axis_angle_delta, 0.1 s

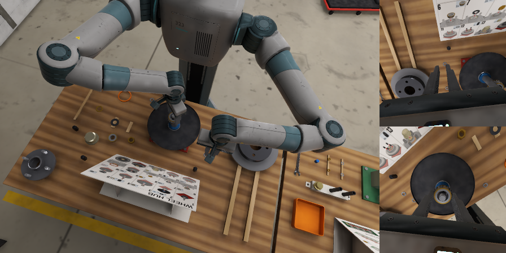R 377 1 157, 1 0 -100, -70 -71 0, 53. L 505 199 202, 0 0 -100, 0 -100 0, 20. Base. Camera 781 140 1044, -39 -6 -92, -29 96 6

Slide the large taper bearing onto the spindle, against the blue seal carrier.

right position: 0.0 0.0 -1.4; rotation: -0.86 0.50 0.14 0.1; gripper: 4.3
left position: 0.0 0.0 0.0; rotation: 0.99 -0.06 -0.13 0.1
base: 0.0 0.0 0.0
